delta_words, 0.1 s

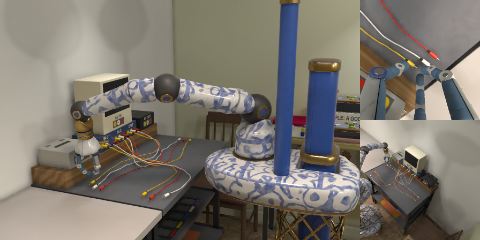R -344 542 1353, 4 98 17, -23 17 -96, 22, tips 0 -34 147, 10 5 147, -9 6 146. Base. Camera 608, 0 25 97, 100 2 0

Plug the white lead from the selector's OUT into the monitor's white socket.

R right 1 down 4 away 2 open 1t500500499i500500500m501499500 B500500500
